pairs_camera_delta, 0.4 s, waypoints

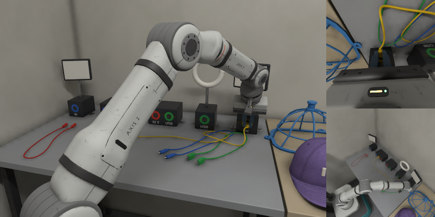R 319 56 945, 14 74 66, -96 -8 28, 11. Base. Camera 417, -2 -95 -32

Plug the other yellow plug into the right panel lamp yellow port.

position x=+2 y=-3 z=+11 rotation rx=+1.9 ry=+0.2 rz=-0.8 grip=-11 | base forward=+0 left=+0 turn_left=+0.0
